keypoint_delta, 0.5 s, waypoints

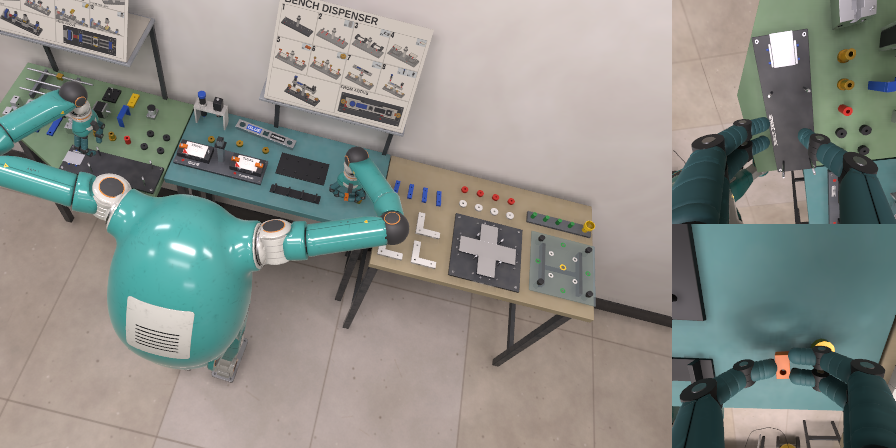R 257 1641 1008, 1 100 0, 99 -1 -11, 11, tips 0 -15 129, 12 12 131, -12 12 131. L -560 1514 1058, 0 100 0, 39 0 92, 30, tips 0 24 146, 12 -23 146, -12 -23 146. Base. Camera 2462, 12 87 48, 99 -13 0

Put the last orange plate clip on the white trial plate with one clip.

R381500589509500497487500507t500503499i500499500m500498500 L499500501503499504500500496t500500500i500500500m500500500 B500500500
